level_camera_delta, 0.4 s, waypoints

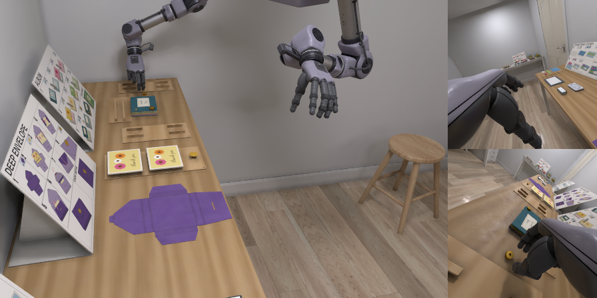R -354 710 1762, 0 100 -1, 24 -1 -97, 29, tips 15 25 124, 22 69 125, 5 69 125, -11 40 66, -27 37 59. L 223 452 988, -24 87 -42, -33 34 88, 96, tips 15 12 123, 26 -105 124, 5 -106 125, -16 -106 122, -40 -102 103. Base. Camera 752, 1 50 86, 100 -3 0

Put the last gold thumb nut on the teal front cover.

R515517498500500500499t500499500i500500500m500500500r500500500l500500500 L500500500 B500500500
